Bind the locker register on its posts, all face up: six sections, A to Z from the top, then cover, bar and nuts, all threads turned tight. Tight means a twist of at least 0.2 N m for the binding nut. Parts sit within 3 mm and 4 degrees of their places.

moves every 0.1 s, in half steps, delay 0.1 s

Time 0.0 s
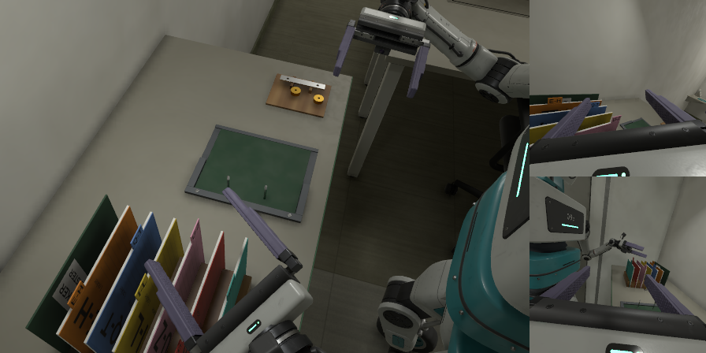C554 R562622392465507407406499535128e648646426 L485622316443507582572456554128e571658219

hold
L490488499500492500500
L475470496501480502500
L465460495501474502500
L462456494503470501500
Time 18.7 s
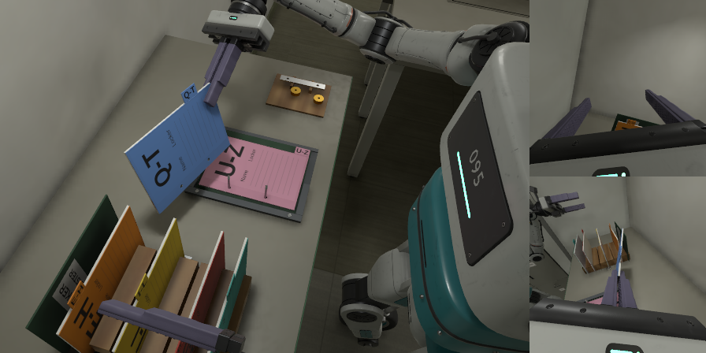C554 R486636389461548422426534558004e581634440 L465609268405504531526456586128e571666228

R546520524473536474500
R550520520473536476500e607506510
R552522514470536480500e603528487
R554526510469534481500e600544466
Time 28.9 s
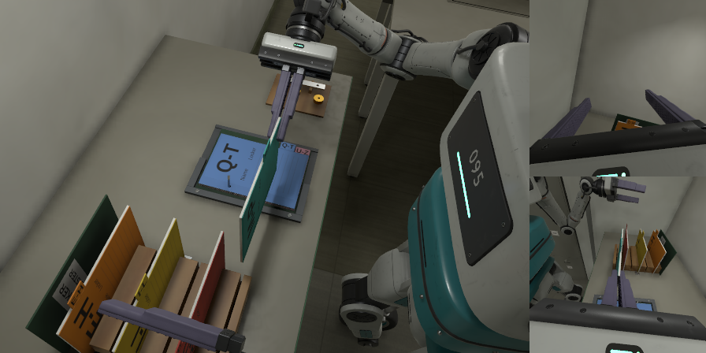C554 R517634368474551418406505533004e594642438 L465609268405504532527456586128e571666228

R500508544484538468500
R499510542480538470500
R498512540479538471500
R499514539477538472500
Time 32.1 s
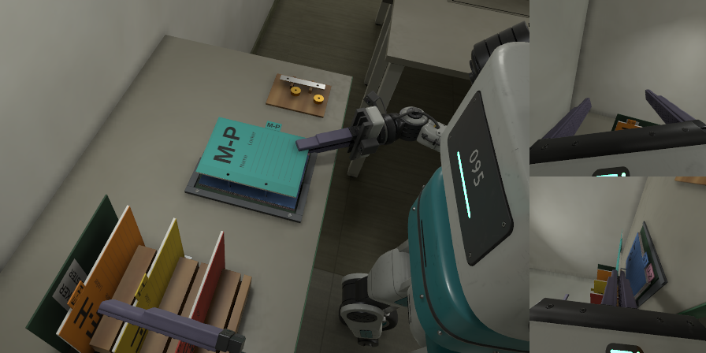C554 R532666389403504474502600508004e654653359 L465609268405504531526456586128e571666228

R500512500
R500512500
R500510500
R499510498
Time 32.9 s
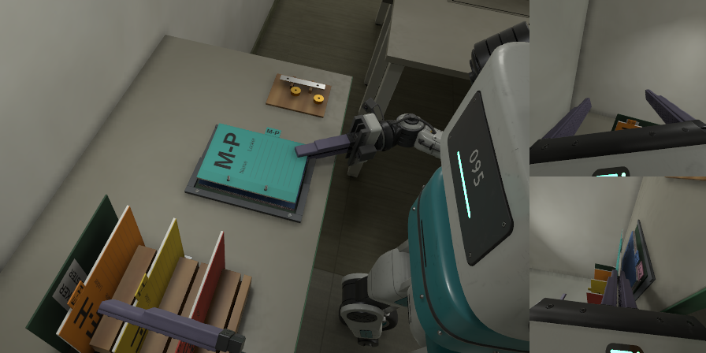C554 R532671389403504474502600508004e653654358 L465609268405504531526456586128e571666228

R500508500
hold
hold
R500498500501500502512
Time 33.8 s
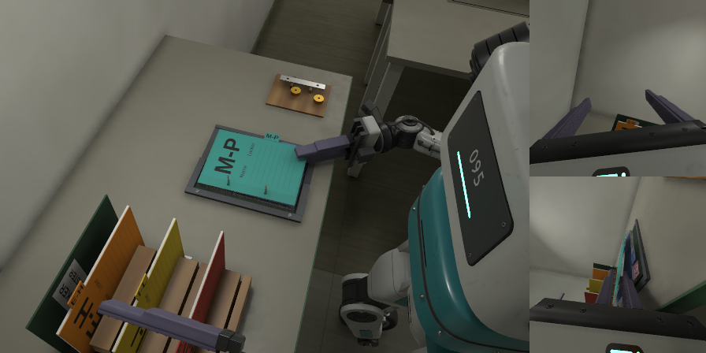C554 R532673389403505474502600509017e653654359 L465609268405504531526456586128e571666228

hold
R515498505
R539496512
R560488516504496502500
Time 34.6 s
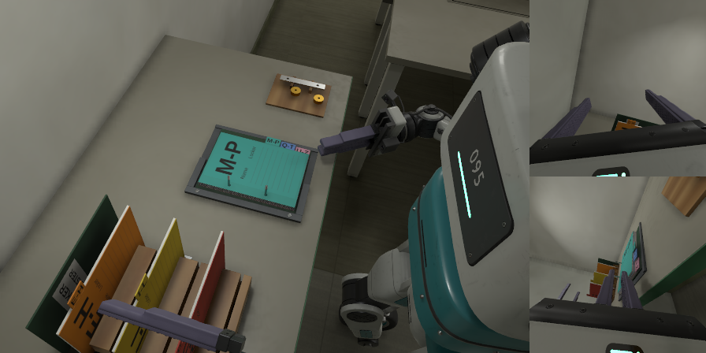C554 R547668392405503468497599516016e660648361 L465609268405504531526456586128e571666228

R481454488538466522500
R470450480538466522500
R462450473538466522500
R451452466538466522500
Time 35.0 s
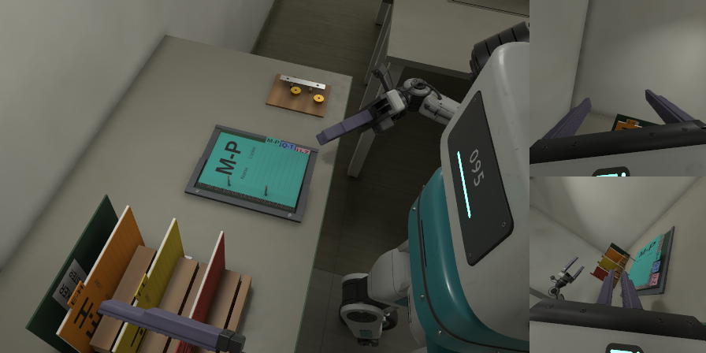C554 R543658390416501446475588540016e657653378 L465609268405504531526456586128e571666228

R442454462535468521500
R432456454535468521500
R424460447538468522500e389524596
R416466442538468522500e370516590
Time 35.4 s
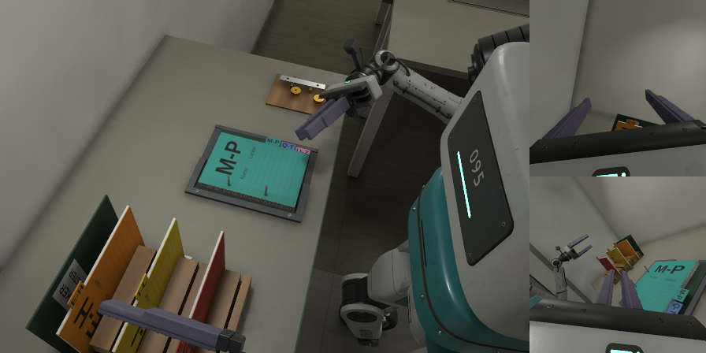C554 R530648381433507426449568553016e642660399 L465609268405504531526456586128e571666228

R413470439535468521500e356502582
R411476436535468521500e349488566
R409484432535470521500e344478545
R408492431535470521500e343472520
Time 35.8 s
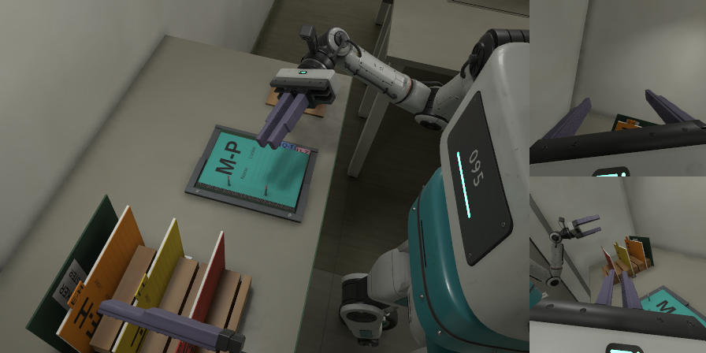C554 R511641368452521415426542553016e610661418 L465609268405504531526456586128e571666228

R408496428534470520500e345466499
R415502427537470520500e353458480
R421508425538468522500e366454466
R433514427531474519500
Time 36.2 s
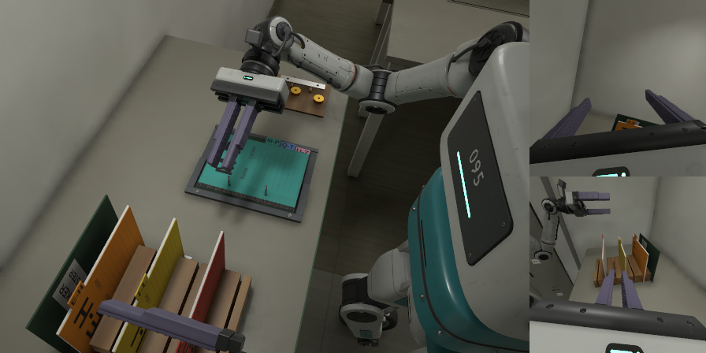C554 R490640353468539414410516541016e576652420 L465609268405504531526456586128e571666228

R446522429521482513500
R463530431511490507500
R477534435
R485532442
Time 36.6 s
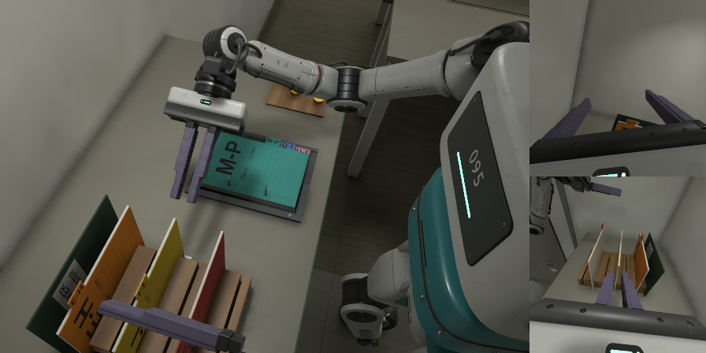C554 R478645339477552418404500527016e557646412 L465609268405504531526456586128e571666228

R487530450
R491522464
R496514477
R498506488
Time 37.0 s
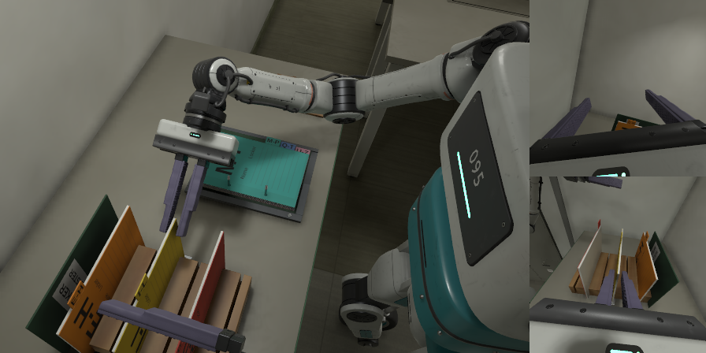C554 R475651328477552418404500527016e555647406 L465609268405504531526456586128e571666228

hold
hold
R500500500500500500484
hold
hold
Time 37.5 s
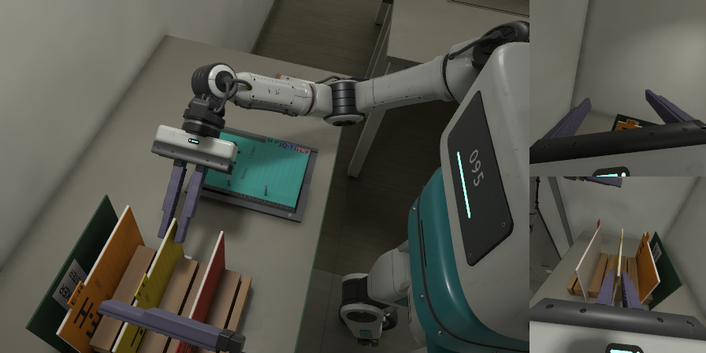C554 R474652326476552418404500528016e555648405 L465609268405504531526456586128e571666228

hold
hold
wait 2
R501488506
R503470514
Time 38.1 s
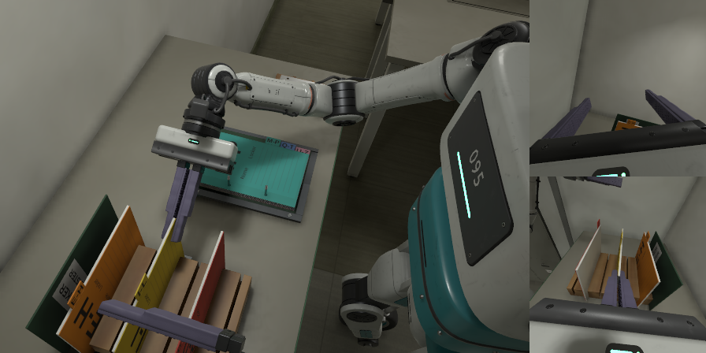C554 R474652326476552418404500527004e555648405 L465609268405504531526456586128e571666228

R508454530e497488515
R514444552e503486526
R519444574e509484541
R525454592
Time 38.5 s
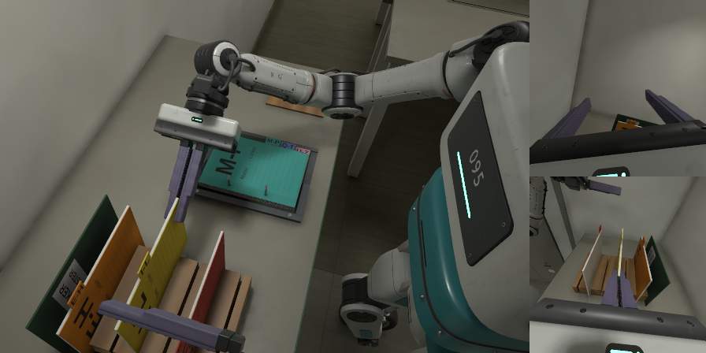C554 R476643333476552418404500528004e555645409 L465609268405504531526456586128e571666228

R527466604
R527476609
R530486609
R528492610e539490544
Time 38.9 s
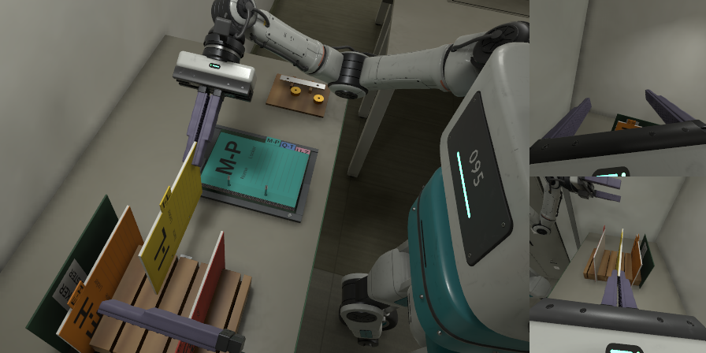C554 R483635356476552418404500528004e561641421 L465609268405504531527456586128e571666228

R526498598496506493500e539494536
R521500578493518483500e539498533
R519504558491528475500
R516504544488534470500
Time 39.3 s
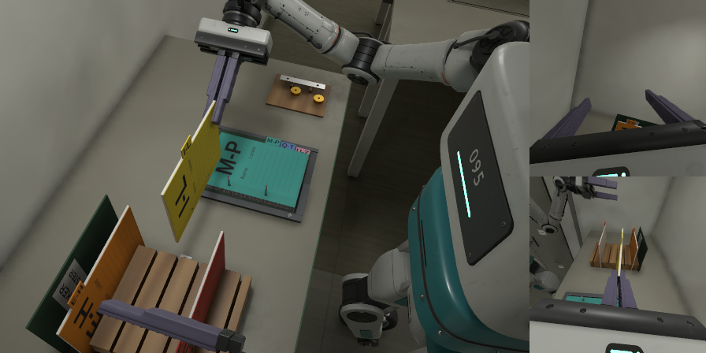C554 R489634377474551418406506534004e570640430 L465609268405504531526456586128e571666228

R519506537484538468500
R523510536479538468500
R526512534479536471500
R528514530477536472500
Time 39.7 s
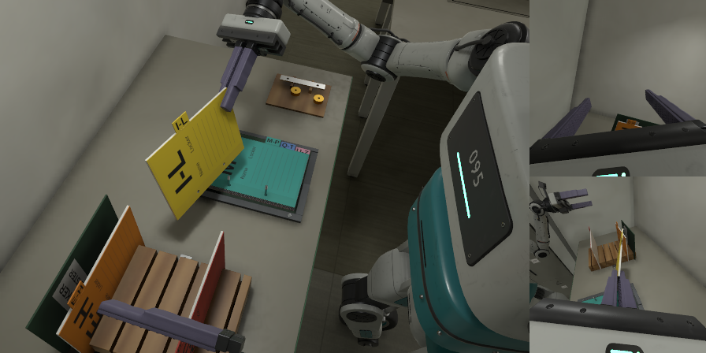C554 R494635386463548421424532556004e583642435 L465609268405504531527456586128e570666228

R534518527473538474500e580526496
R539520524473538476500e586532485
R541522520471536477500
R542526517470536480500
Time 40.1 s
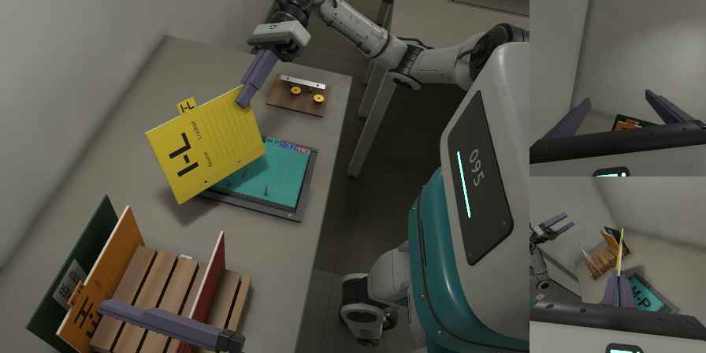C554 R501639392448542425451557566004e601647434 L465609268405504532527456586128e571666228

R545528514468536484500
R549530509466536485500
R549534505465536488500
R548534500465536490500
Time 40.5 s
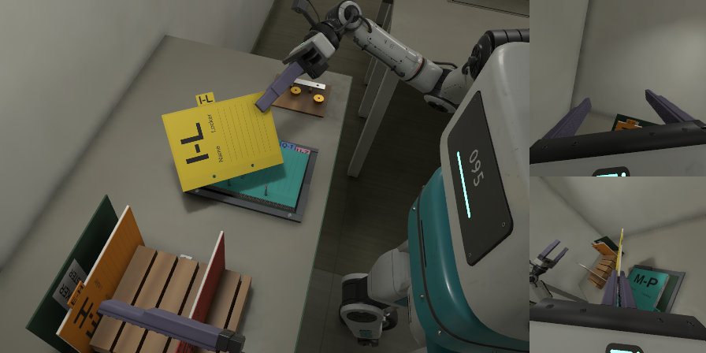C554 R511645395432532433479578559004e623655423 L465609268405504531527456586128e571666228

R550536495466536492500
R550538490465536495500e585512366
R547540485462536498500e572502351
R543542482463536500500e559486345
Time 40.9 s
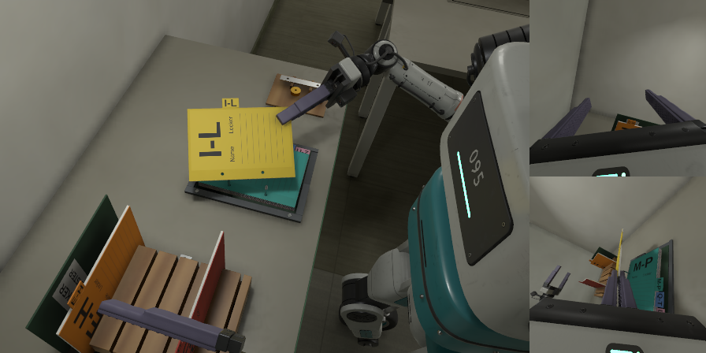C554 R523654395416520449498592539004e644660396 L465609268405504531526456586128e571666228

R535538480469532502500
R526532481474526503500
R517524486481518504500
R510516490488512502500e508482454
